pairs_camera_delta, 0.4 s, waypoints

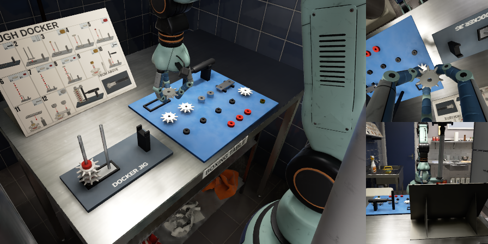R -34 -79 758, -3 76 65, -99 -12 9, 31, tips 0 -19 146, 23 12 147, -23 12 146. Base. Camera 598, 4 -76 -65

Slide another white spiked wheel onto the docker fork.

position x=-114 y=+31 z=-95 rotation rx=-0.3 ry=-0.3 rz=+0.4 grip=-15 thumb thumb_x=+0 thumb_y=+3 thumb_z=-1 index index_x=-7 index_y=-3 index_z=-3 middle middle_x=+7 middle_y=-3 middle_z=-3 | base forward=+0 left=+0 turn_left=+0.0
